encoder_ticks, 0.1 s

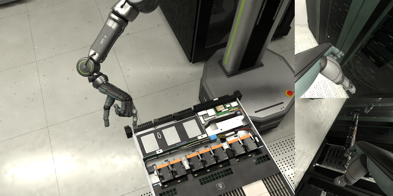R joints -22 61 38 -21 73 -7, 267 -848 750, 77 -28 -57, 34 94 0, 60, tips 18 3 148, 18 110 149, 7 52 88, -11 48 78, -25 46 71. L joints 7 10 119 -7 -72 92, 646 314 882, 69 -41 -60, -42 -90 14, 114, tips 18 13 147, 25 -124 148, 5 -124 149, -15 -125 145, -33 -123 122. Torso joints 747. Camera 781 -861 1741, -50 13 -86, 32 94 -5
1801,2747,2483,1812,2874,1969,60,18,3,148,18,110,149,7,52,88,-11,48,78,-25,46,71,2124,2163,3406,1966,1226,3095,114,18,13,147,25,-124,148,5,-124,149,-15,-125,145,-33,-123,122,747

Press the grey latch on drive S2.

1773,2751,2503,1833,2870,1960,71,18,-7,148,18,116,150,7,52,87,-12,48,78,-25,46,71,2124,2163,3406,1966,1226,3095,114,18,13,147,25,-124,148,5,-124,149,-15,-125,145,-33,-123,122,747
